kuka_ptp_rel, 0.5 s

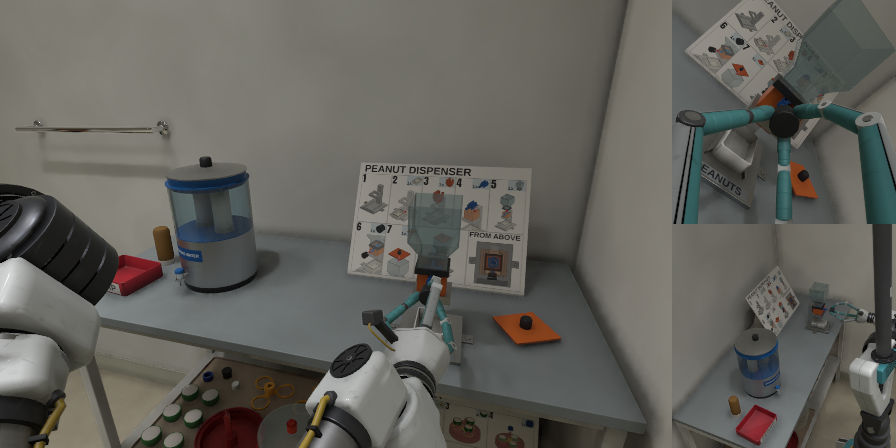R joints 132 138 -125 134 125 -14 16, 501 -460 134, 97 25 0, 24 -94 25, 22, tips 0 -18 198, 15 8 199, -15 9 199. Torso joints 214. Base. Camera -64 -648 480, 79 51 -35, 54 -84 -3

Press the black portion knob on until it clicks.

PTP_REL {A1 0.19, A2 -1.71, A3 -1.35, A4 -0.37, A5 -0.38, A6 1.85, A7 0.18}
GRIP(7.5)
